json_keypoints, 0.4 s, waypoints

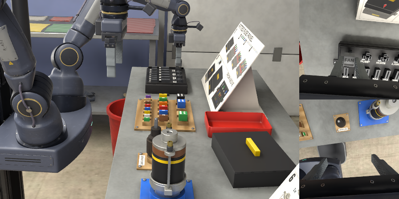R 324 -330 291, 0 0 -100, 0 -100 0, 110. L 484 458 91, 1 0 -100, 5 -100 0, 28. Base. Camera 477 -1353 596, -6 93 -36, 100 7 2
{"right": {"points": [324.0, -330.3, 410.7, 323.9, -265.1, 290.8, 323.9, -395.1, 290.6]}, "left": {"points": [482.6, 457.8, 211.0, 484.8, 433.9, 91.0, 482.3, 481.6, 91.0]}, "base": [0.0, 0.0, 0.000]}

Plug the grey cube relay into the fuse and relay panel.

{"right": {"points": [324.4, -329.6, 411.4, 324.3, -264.7, 291.3, 324.3, -394.7, 291.4]}, "left": {"points": [482.3, 458.4, 194.1, 482.6, 448.2, 74.2, 481.7, 468.2, 74.1]}, "base": [0.1, 0.2, 0.001]}
